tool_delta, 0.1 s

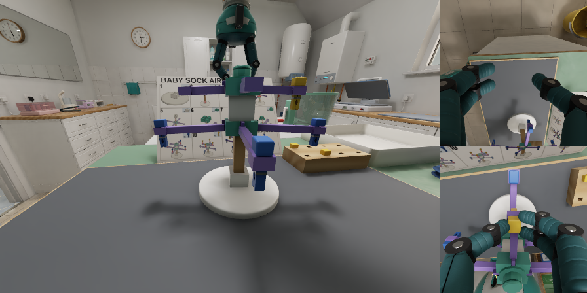R 37 -20 385, 1 100 -10, 100 -1 8, 9, tips 0 -13 144, 12 14 145, -12 13 146. L -420 -99 174, 0 100 0, -6 0 100, 46, tips 0 32 145, 12 -31 147, -12 -31 146. Base. Head -9 20. Camera 211, 0 34 94, 100 0 0

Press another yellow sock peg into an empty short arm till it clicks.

R494500499499503500491t500521489i500483494m500483493 L500500499500500500500t500501500i500500500m500500500 B500500500
